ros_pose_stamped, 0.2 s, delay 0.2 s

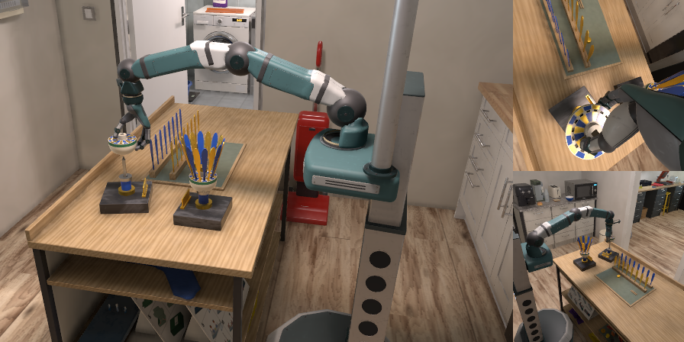R 759 58 233, 48 33 -81, -68 -44 -58, 63, tips 15 10 124, 24 87 126, 6 88 126. Base. Camera -47 1398 882, 23 -87 -45, -96 -27 3
pose: {position: {x: 0.7595, y: 0.0583, z: 0.2333}, orientation: {x: -0.838, y: 0.451, z: -0.140, w: 0.273}}
gripper: {position: 0.0628}
thumb: {thumb_x: 0.0147, thumb_y: 0.0096, thumb_z: 0.1244}
index: {index_x: 0.0236, index_y: 0.0871, index_z: 0.1258}
middle: {middle_x: 0.0059, middle_y: 0.0877, middle_z: 0.1256}
base: {forward: 0.0000, left: 0.0000, turn_left: 0.000}

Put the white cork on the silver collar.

pose: {position: {x: 0.7610, y: 0.0588, z: 0.2242}, orientation: {x: -0.838, y: 0.450, z: -0.144, w: 0.274}}
gripper: {position: 0.0482}
thumb: {thumb_x: 0.0167, thumb_y: 0.0286, thumb_z: 0.1224}
index: {index_x: 0.0227, index_y: 0.0767, index_z: 0.1256}
middle: {middle_x: 0.0059, middle_y: 0.0758, middle_z: 0.1239}
